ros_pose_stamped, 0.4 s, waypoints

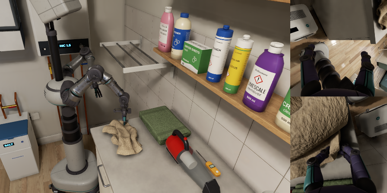R 305 -348 15, -3 -9 -100, 31 95 -9, 10, tips 0 -19 97, 8 2 97, -8 3 98. L 220 -49 58, 10 -58 -81, -45 -75 49, 83, tips 0 50 96, 8 -49 97, -8 -49 97. Camera -66 -1328 843, 40 76 -51, 90 -43 6
right_pose: {position: {x: 0.3054, y: -0.3479, z: 0.0147}, orientation: {x: -0.156, y: -0.987, z: 0.046, w: 0.008}}
right_gripper: {position: 0.0096}
right_thumb: {thumb_x: 0.0000, thumb_y: -0.0186, thumb_z: 0.0966}
right_index: {index_x: 0.0076, index_y: 0.0018, index_z: 0.0974}
right_middle: {middle_x: -0.0076, middle_y: 0.0029, middle_z: 0.0979}
left_pose: {position: {x: 0.2196, y: -0.0486, z: 0.0582}, orientation: {x: 0.928, y: -0.205, z: 0.116, w: 0.287}}
left_gripper: {position: 0.0832}
left_thumb: {thumb_x: 0.0000, thumb_y: 0.0500, thumb_z: 0.0960}
left_index: {index_x: 0.0076, index_y: -0.0493, index_z: 0.0967}
left_middle: {middle_x: -0.0076, middle_y: -0.0493, middle_z: 0.0967}

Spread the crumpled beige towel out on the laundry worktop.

right_pose: {position: {x: 0.3053, y: -0.3480, z: 0.0131}, orientation: {x: -0.156, y: -0.987, z: 0.045, w: 0.008}}
right_gripper: {position: 0.0000}
right_thumb: {thumb_x: 0.0000, thumb_y: 0.0053, thumb_z: 0.0856}
right_index: {index_x: 0.0076, index_y: -0.0145, index_z: 0.0875}
right_middle: {middle_x: -0.0076, middle_y: -0.0153, middle_z: 0.0870}
left_pose: {position: {x: 0.2197, y: -0.0488, z: 0.0582}, orientation: {x: 0.928, y: -0.205, z: 0.116, w: 0.287}}
